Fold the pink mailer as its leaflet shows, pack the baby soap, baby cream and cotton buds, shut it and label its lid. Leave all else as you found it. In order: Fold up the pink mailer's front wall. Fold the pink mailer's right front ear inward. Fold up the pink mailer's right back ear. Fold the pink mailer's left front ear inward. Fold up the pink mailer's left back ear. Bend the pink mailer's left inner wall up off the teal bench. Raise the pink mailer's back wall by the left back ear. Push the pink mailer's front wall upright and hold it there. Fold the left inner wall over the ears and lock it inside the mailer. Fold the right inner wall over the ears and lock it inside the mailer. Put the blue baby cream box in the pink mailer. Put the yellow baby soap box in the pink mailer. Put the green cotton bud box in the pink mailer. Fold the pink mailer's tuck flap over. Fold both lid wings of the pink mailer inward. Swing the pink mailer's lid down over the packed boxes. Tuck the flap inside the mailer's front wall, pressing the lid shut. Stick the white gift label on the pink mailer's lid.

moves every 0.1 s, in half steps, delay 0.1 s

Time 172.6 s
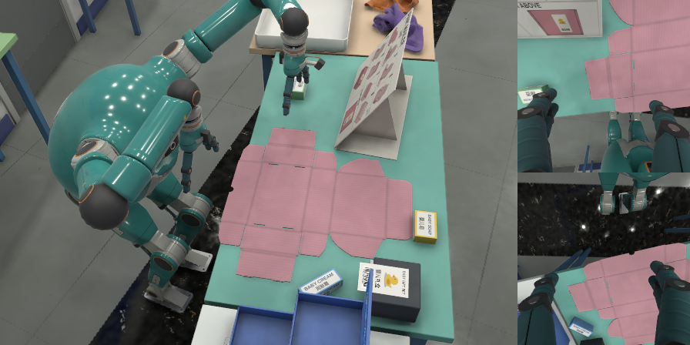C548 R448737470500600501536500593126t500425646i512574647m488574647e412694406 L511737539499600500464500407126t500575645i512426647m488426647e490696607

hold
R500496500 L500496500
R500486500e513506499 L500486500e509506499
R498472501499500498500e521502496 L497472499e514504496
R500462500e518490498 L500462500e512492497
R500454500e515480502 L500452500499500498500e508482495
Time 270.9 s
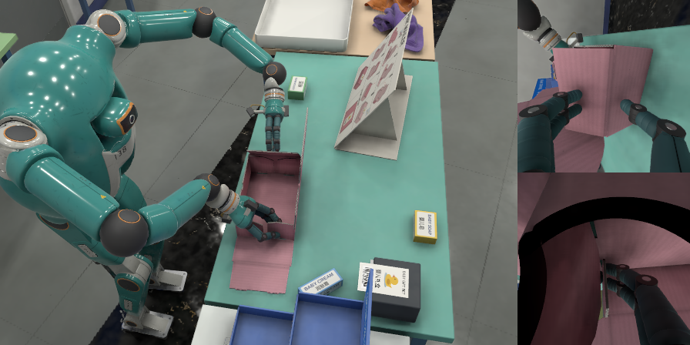C548 R494781448572569489516499599000t500493645i512507647m488507646e421704396 L495764509497550413507587549046t500528643i512465646m488464646e442718606

Li500487501
Li500483501
Lt500503500i500494501m500499500
L501502490510498496500t500499500i500498501
L499502479522496493500i500498500m500502500
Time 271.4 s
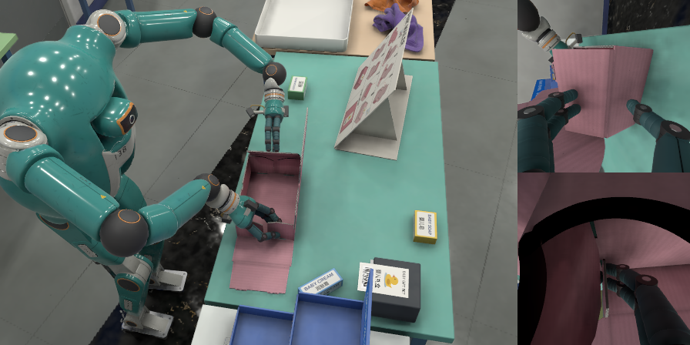C548 R494781448572569489516499599000t500493645i512507647m488507646e421704396 L495764509497551414507586551067t500541645i512455647m488460647e442718606

L500500474536494489500t500496500i500504500m500504500
L501504476547490485500t500495500i500506500m500505500
L502508480553488479500t500495500i500512500m500505500e542394455
L502514485553486476500t500499500i500501500m500501500
L505516490553486472500t500492498i500506499m500507499
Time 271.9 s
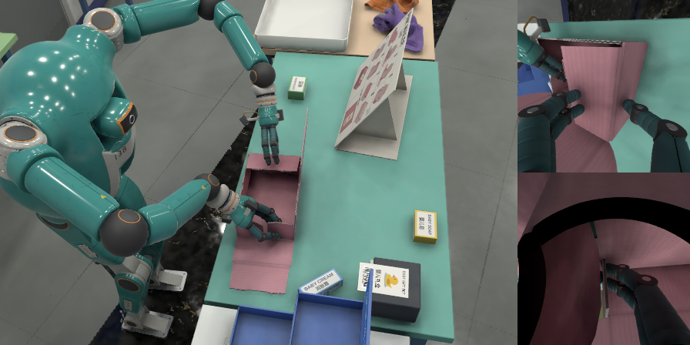C548 R494781448572569489516499599000t500493645i512507647m488507646e421704396 L495766503513579440513559580056t500536645i512461647m488465647e450699600

Ri500478488 L507520493550486467500t500485497i500510499m500512498
L510522496543488464500t500491499i500507500m500507499
L510522496537488461500t500497500
L510522496528490461500t500498501i500505500m500502501
L509522499520492464500
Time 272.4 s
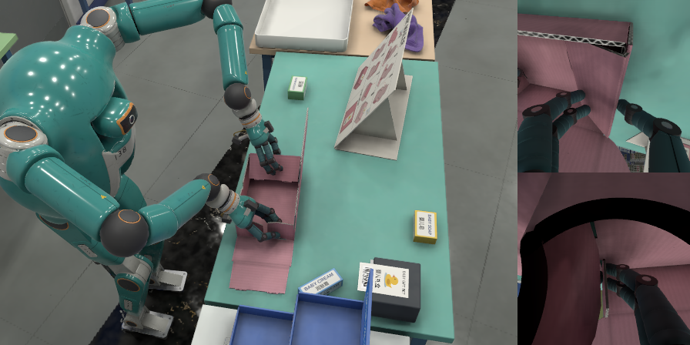C548 R494781448572569489516499599000t500493645i512507647m488507646e421704396 L497771503545586477515518597040t500526644i512466646m488474645e457688582

L508520505513494468500t500497500m500503500
L505518504507498474500t500496500i500504500m500503500
L503516505504498481500t500495499i500504499m500503499
L501512506503498486500t500495499i500505499m500504499
L500510504503498489500t500494498i500506499m500505499
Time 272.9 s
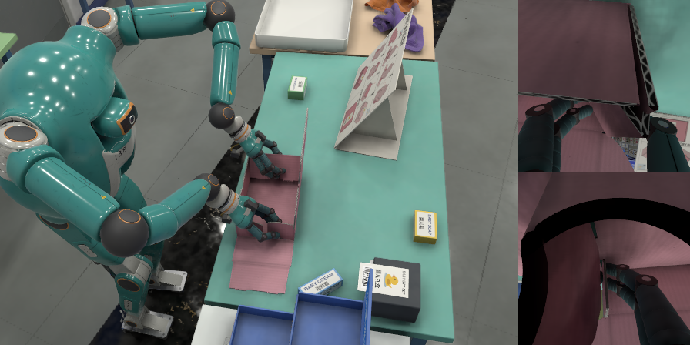C548 R494781448572569489516499599000t500493645i512507647m488507646e421704396 L498775504566574487514505599031t500522644i512470646m488478646e459695576

L502510503504500491500t500495499i500507500
L502510503504500491500t500495499i500507499m500505499
L500510504503500489500t500494499i500507499m500505499
L500510504501500490500t500494499i500507499m500506499
L501510506502498492500t500493498i500508499m500507499
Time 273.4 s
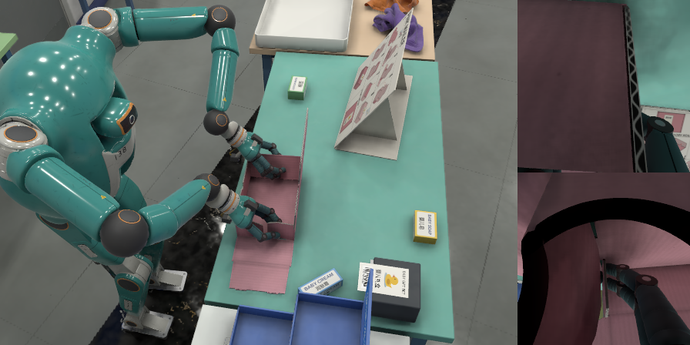C548 R494781448572569489516499599000t500493645i512507647m488507646e421704396 L498777504573567488515501599022t500517643i512475645m488482645e459698574

L503510505t500492498i500509499m500508498
L503510505502500499500t500492497i500510498m500509497
L503508505502500499500t500491497i500510498m500510497
Rt500521489i500477487 L502508503t500490497i500510498m500511497
L502508503i500511498
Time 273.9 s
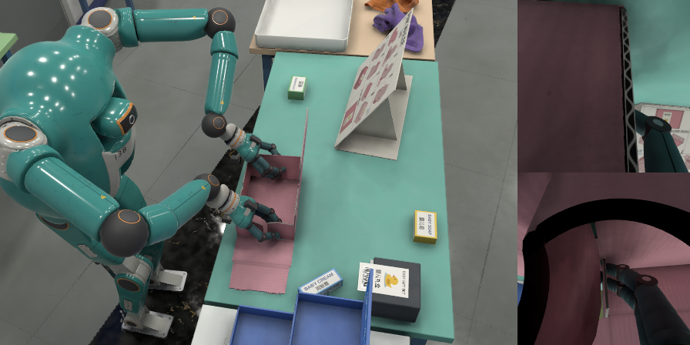C548 R494781448572569489516499599000t500493645i512507647m488507646e421704396 L498777505576564489515500599018t500515643i512477645m488483645e459700574

Lt500489496i500512497m500512496
Lt500488495i500513497m500513495
Lt500487495m500514495
Lt500486494i500513496m500515494
hold
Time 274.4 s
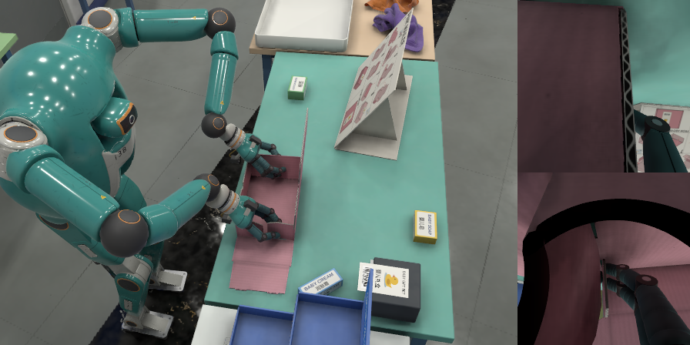C548 R494781448572569489516499599000t500493645i512507647m488506646e421704396 L498777505576564489515500599016t500514643i512478646m488484646e459700574

Lt500485494i500514496m500516494
Lt500484493i500515496
L503512501500498500500t500483493m500517493
L503518501499498498500t500483492i500516495m500518492
L501522502498500497500
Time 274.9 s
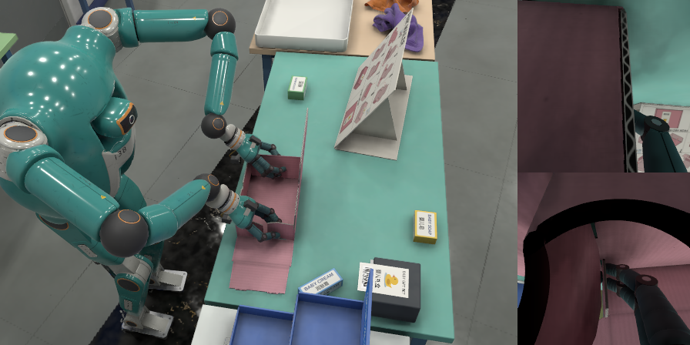C548 R494781448572568488516499599000t500493645i512507647m488506646e421704396 L499777505577563489514500599014t500513643i512480645m488485645e459701573

L501526502501500497500
L501528502500500496500t500482491i500515495m500516494
L501530502
hold
R500506500 L501528502499502494500
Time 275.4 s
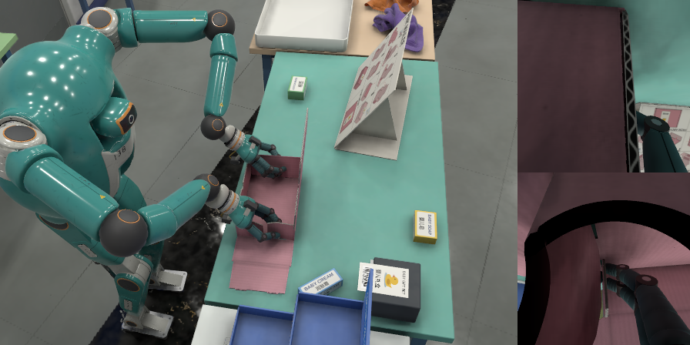C548 R494781448572568488516499599000t500493645i512507647m488506646e421704396 L499778505577563490513500599011t500513643i512483645m488486645e459702573

hold
hold
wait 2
L501528502497502492500
L501530502496502490500
L501532502
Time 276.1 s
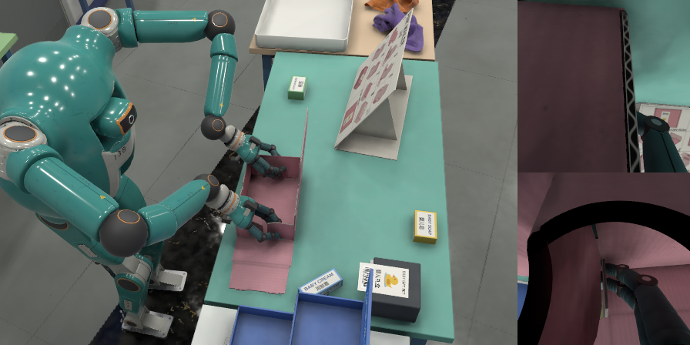C548 R494781448572568488516499599000t500493645i512507647m488507646e421704396 L499778505577563490513499599011t500513643i512484645m488487645e459702573

L501532502496502490500
L501532502497502488500
hold
hold
hold
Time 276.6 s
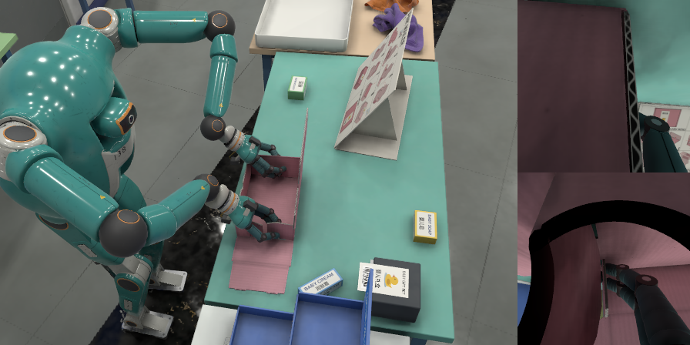C548 R493781448572568488516499599000t500493645i512507647m488506646e421704396 L499778505578562490513499599010t500513643i512485645m488487645e459702573

hold
Lt500485493i500509496m500511495
Lt500487495i500507497m500509496
L499532503497502488500t500489496i500505498m500508497
L499534503496502486500t500490496m500507497
Lt500490496i500504498
Lt500491497m500506498
Li500503499
L499534503498502485500
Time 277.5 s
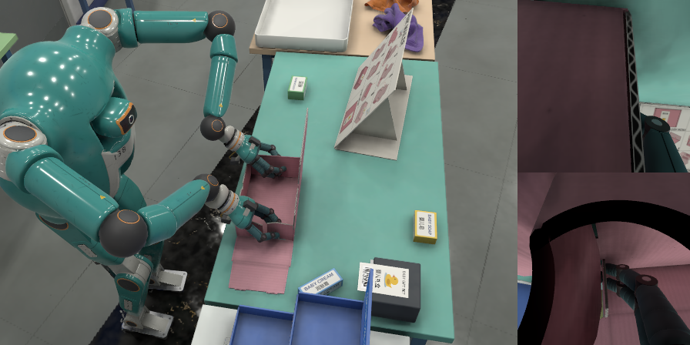C548 R493781448572568488516499599000t500493645i512507647m488506646e421704396 L499778505578562490513500599011t500514643i512484644m488487645e459702573

Lt500491497m500505498
hold
Li500502499
L500534504
hold
Lt500492497
Lm500504498
L500536504
L500536504498502485500i500501500
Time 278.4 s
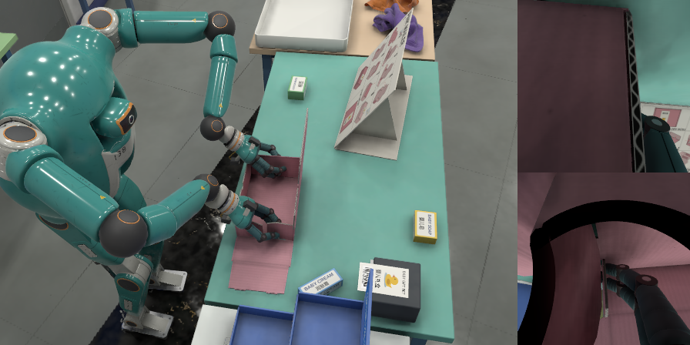C548 R493781448572568488516499599000t500493645i512507647m488506646e421704396 L499778505578562490513500599011t500514643i512485644m488488645e459702573

hold
L500538504497504483500
hold
L500538504m500503499
hold
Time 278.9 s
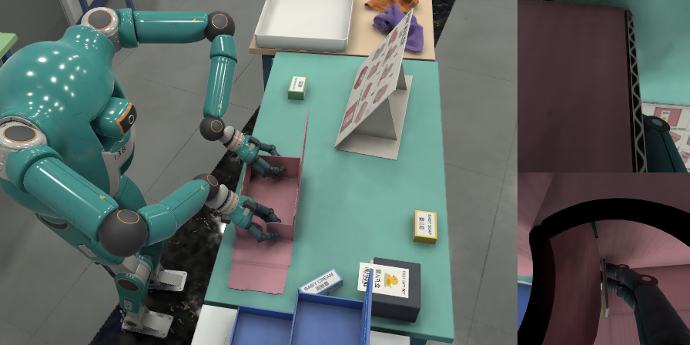C548 R493781448572568488516499599000t500493645i512507647m488506646e421704396 L499778505579561490513500599011t500514643i512485644m488488645e459703573

hold
Ri500476486m500485493
L500534504498504485500
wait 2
L499534503497504488500t500495499m500502500
L499532503t500499500m500501500
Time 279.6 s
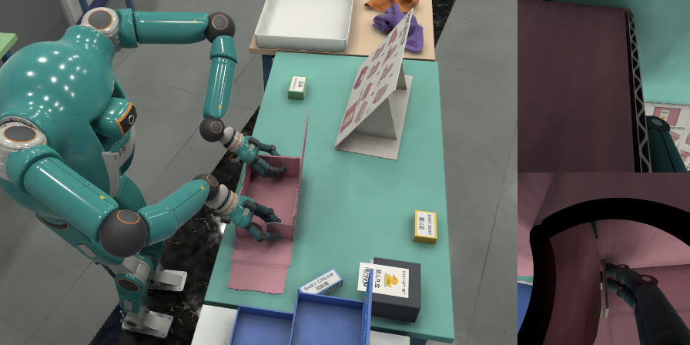C548 R493781448572568488516499599000t500493645i512507647m488506646e421704396 L499778505579560490512500599010t500514643i512486644m488488645e459703573

L500528504498504489500t500501500i500499500m500499500
L499522506500502493500t500502500i500497500m500497500
L499516506501500494500t500503499i500495500m500495500
L499508506500500496500t500506500i500493501m500491501
L499500506500500496500t500507501m500491501
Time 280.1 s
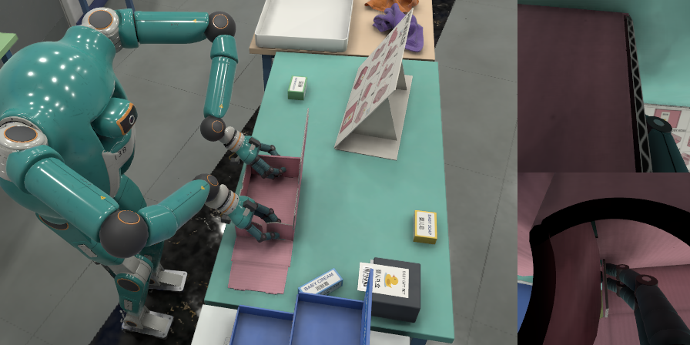C548 R493781448572569489516499599000t500493645i512507647m488506646e421704396 L498778505577563491513499599016t500518644i512483644m488486645e459702573

R501508502498500501500 L496494505501500497500t500506501i500495502m500493501
R500508500 L495490503t500504501i500496502m500495501
L497488502i500497501
L498492501
L498496501
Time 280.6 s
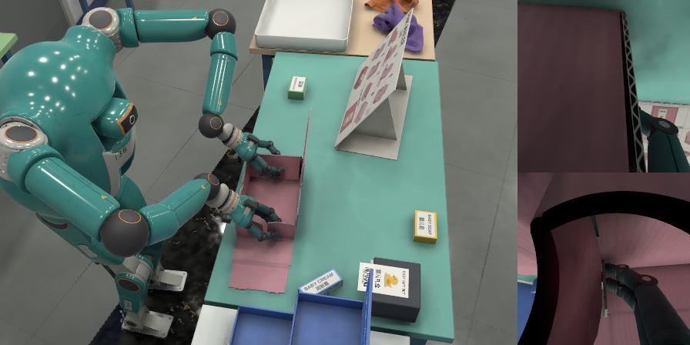C548 R494781448572568488516500599000t500493645i512507646m488507646e421704396 L497775506577563491512499599034t500525645i512473647m488476646e459701574

hold
L500504500i500503499
hold
Li500504499
hold
Li500504499
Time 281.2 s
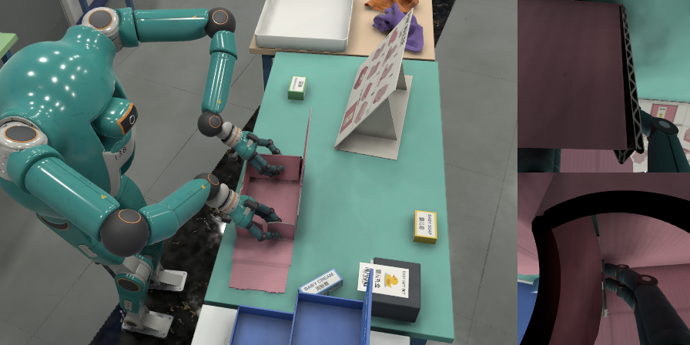C548 R494781448572568488516500599000t500493645i512506646m488507646e421704396 L497774506578562491513499599034t500525645i512473647m488476646e459700574

L498506501i500505499
L499508503
hold
Li500504499
Li500504500
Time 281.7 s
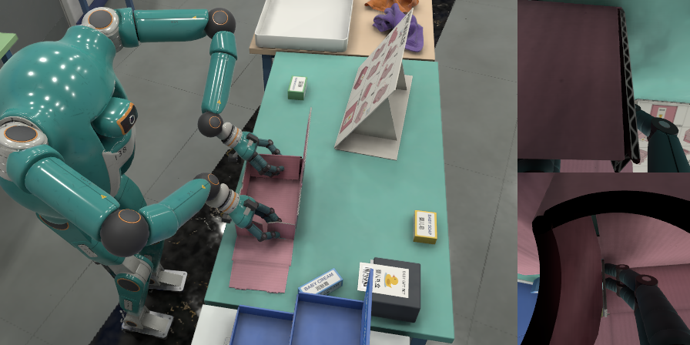C548 R494781448572569488516500599000t500493645i512506646m488507646e421704396 L497775506578562491512499599033t500525645i512475646m488476646e459701574

hold
hold
Lt500499500m500501500
L502504499499502503500t500497500i500504499m500502500
L503504501500502504500t500493498i500507498m500506499
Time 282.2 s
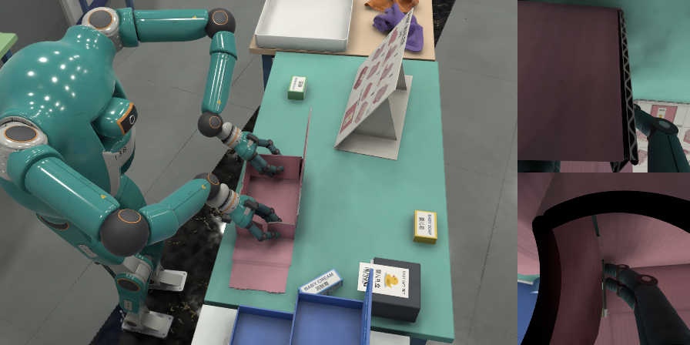C548 R494781448572569488516500599000t500493645i512506646m488507646e421704396 L497775506577563491513499599032t500525645i512476647m488476646e459701574

L506502501500502504500t500489497i500509497m500508498
L506502501499502506500t500502501i500499500m500499500
L506504501500502507500t500501502i500498501m500501501
Lt500499502i500498501m500502501
L504504500
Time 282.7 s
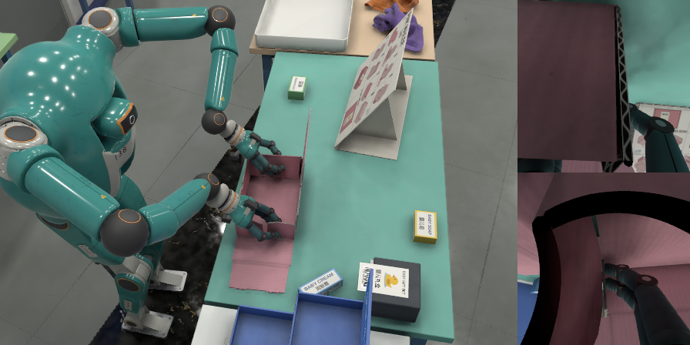C548 R494781448572569488516500599000t500493645i512506646m488507646e421704396 L498776506574566489515500599025t500521645i512477647m488480646e459699576

L503506501t500495500m500504500
L500508500t500495500m500499500
L500508500t500495500m500499500
L500508500t500498500
Lt500493497i500508498m500508498
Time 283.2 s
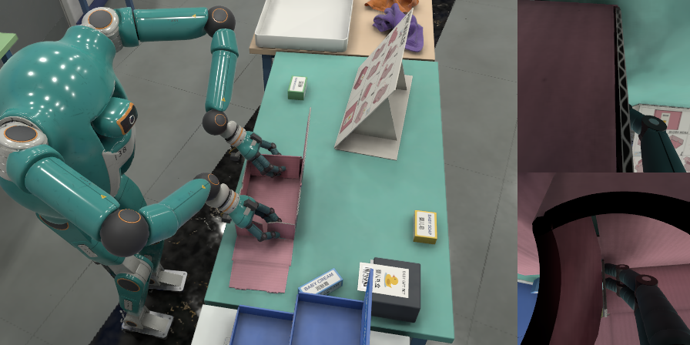C548 R494781448572569488516500599000t500493645i512506646m488507646e421704396 L498777506574566489515500599018t500514646i512477647m488481647e459700576

L502506499499500498500t500484492i500515495m500516495
L502506499t500478488i500519493m500520492
L498504497m500515493
Lt500481490i500510497m500515494
L497504495
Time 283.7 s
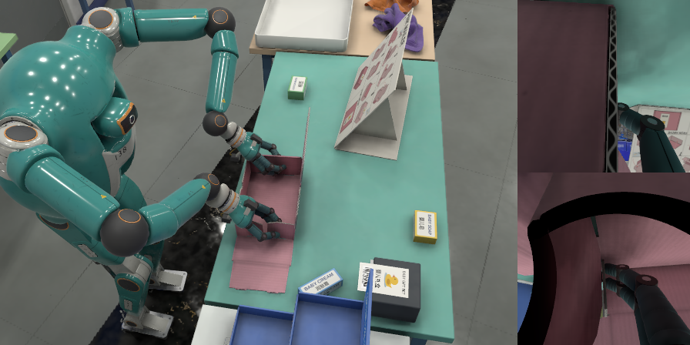C548 R494781448572569488516500599000t500493645i512507646m488507646e421704396 L498778507575566489514500599004t500509643i512488644m488488645e458701576

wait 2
L500506496500500500500
L500512496499500498500
L500518496500500496500
L500522496
L498526497499502498500
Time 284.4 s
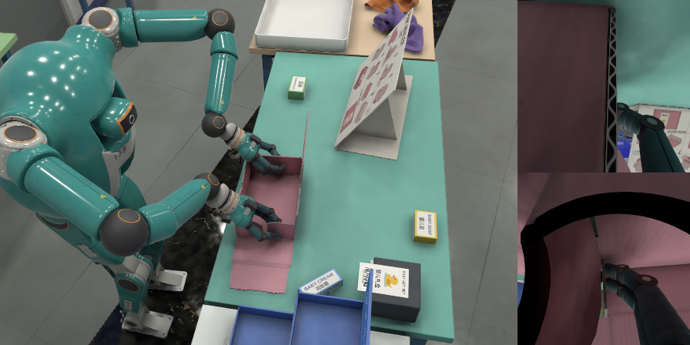C548 R494781448572569488516500599000t500493645i512506646m488507646e421704396 L498778506577563489514500599003t500509643i512488644m488488645e458702575

L498528497499502498500
L498530497501500497500
hold
hold
hold
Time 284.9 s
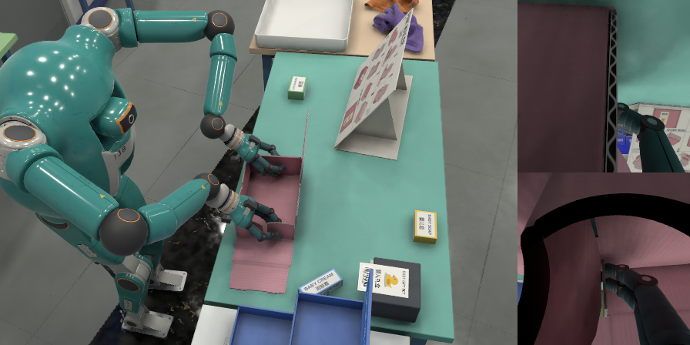C548 R494781448572569488516500599000t500493645i512506646m488506646e421704396 L498778506578562489514500599003t500509643i512488644m488488645e458703575

L500528496
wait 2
Lt500484492i500508497m500512495
L498530497t500486493i500506498m500511496
L498532497t500487494i500505498m500509496
Lt500488495i500504499m500509497
L498532497500500496500t500489495i500503499m500508497
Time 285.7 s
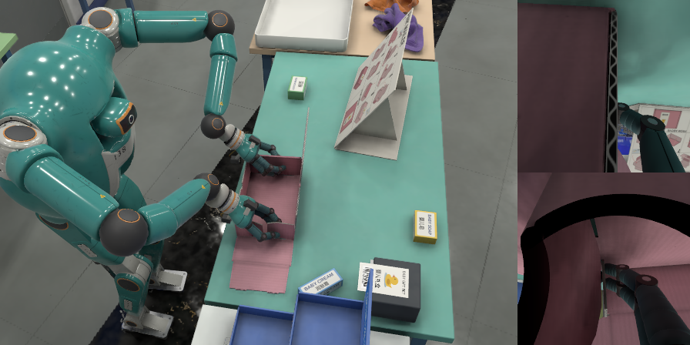C548 R494781448572569488517500599000t500493645i512506646m488507646e421704396 L498778506577562489514500599004t500509643i512488644m488488645e458703576

Lt500489496
L498534497t500490496m500507498
Li500502500
hold
L499532498
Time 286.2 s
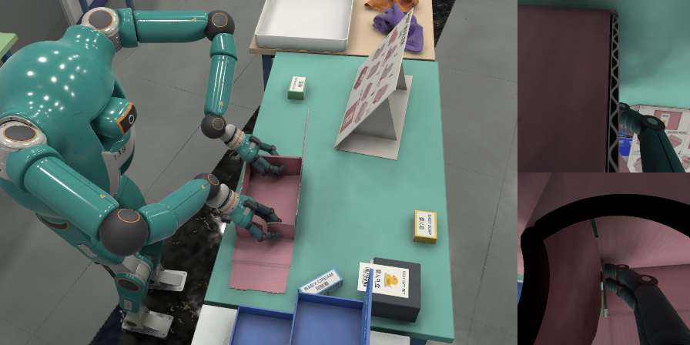C548 R494781448572569488516500599000t500492645i512506646m488506646e421704396 L498779506577563488514501599005t500510644i512488644m488488645e458703576

Lm500506498
Lt500490496
hold
L499532498
L499534498501500490500
hold
L499536498
L499536498500500488500
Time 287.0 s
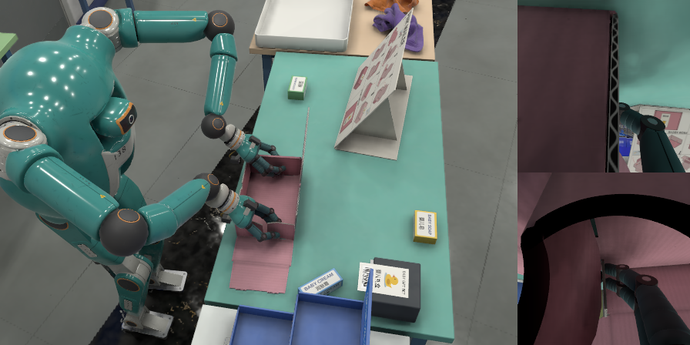C548 R494781448572569488517500599000t500492646i512506646m488506646e421704396 L498779506577563488515501599005t500510644i512488644m488488645e458703576

Lt500491496i500501499m500505498
hold
hold
Li500501500
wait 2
L499534498t500495498i500501500m500503499
L499532498501500490500t500501500i500500499m500501500
L498528501500500493500t500501500i500498500m500498500
L497522502501500494500t500502500i500497500m500497500
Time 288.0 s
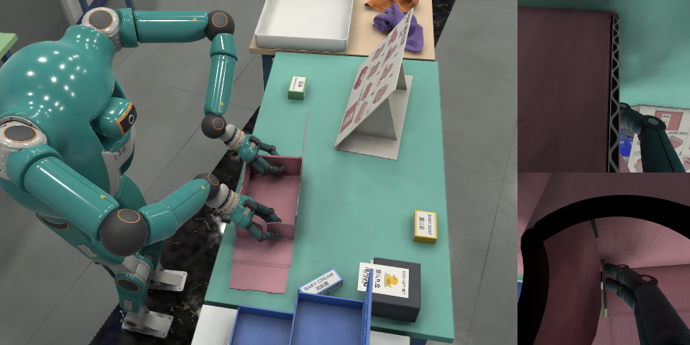C548 R494781448572568488517500599000t500492646i512506646m488506646e421704396 L498779506576564488515501599007t500512644i512488644m488488645e458703576

L498514504501500494500t500503500i500495501m500496500
L499506506501500494500t500510500i500491501m500491500
L498496504t500512501i500491502m500491501
L495490503501500494500m500492501
L497486502
